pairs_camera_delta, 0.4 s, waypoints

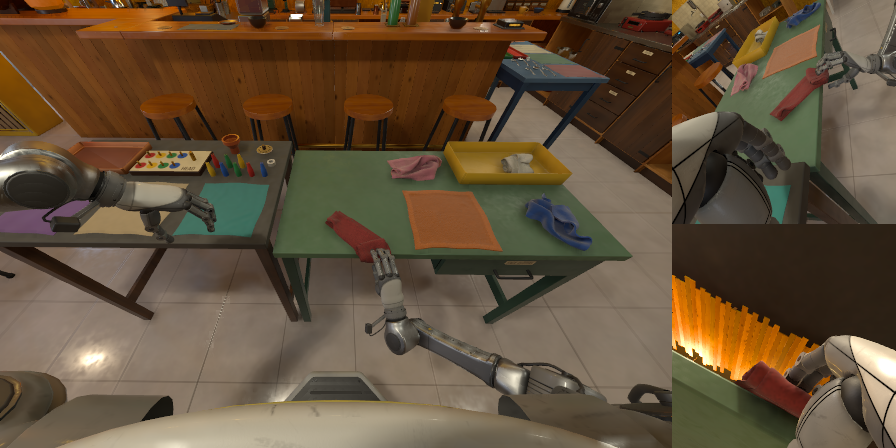R 126 121 729, -22 -65 73, -3 -74 -67, 65, tips 12 13 134, 25 94 136, 7 93 136, -12 91 131. L -341 19 521, -1 64 77, -86 38 -33, 71, tips 12 -8 134, 25 -94 136, 6 -95 135, -12 -95 131. Base. Head 0 50. Camera 1415, 0 -64 -77

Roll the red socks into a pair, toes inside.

R: position x=+1 y=-3 z=-5 rotation rx=+2.0 ry=-0.4 rz=+0.3 grip=-13 thumb thumb_x=+1 thumb_y=+5 thumb_z=+0 index index_x=+0 index_y=-8 index_z=+0 middle middle_x=+0 middle_y=-8 middle_z=+0 ring ring_x=+0 ring_y=-7 ring_z=+0 | L: position x=+0 y=+0 z=+0 grip=+1 thumb thumb_x=+0 thumb_y=+0 thumb_z=+0 index index_x=+0 index_y=+0 index_z=+0 middle middle_x=+0 middle_y=+0 middle_z=+0 ring ring_x=+0 ring_y=+0 ring_z=+0 | base forward=+0 left=+0 turn_left=+0.0
